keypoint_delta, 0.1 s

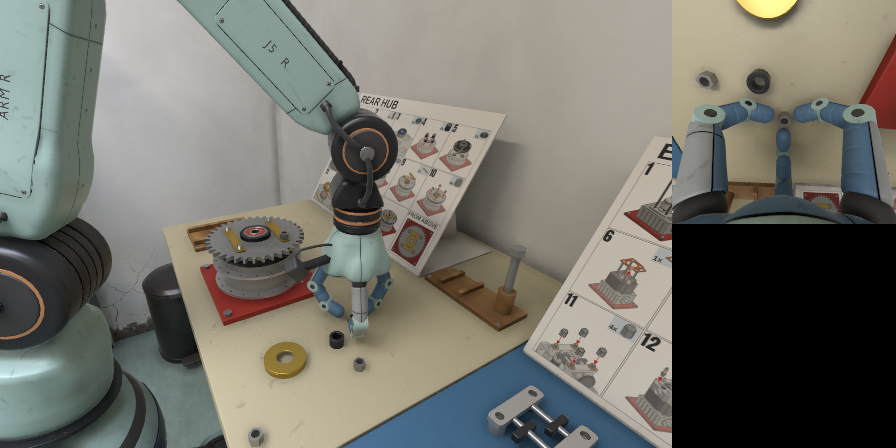R 27 340 405, -1 100 0, -10 0 100, 25, tips 0 -21 133, 18 10 133, -18 10 133. Base. Camera 345, 0 42 91, 100 -1 0

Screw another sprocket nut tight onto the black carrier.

R499505500501500504502500495t500500500i500500500m500500500
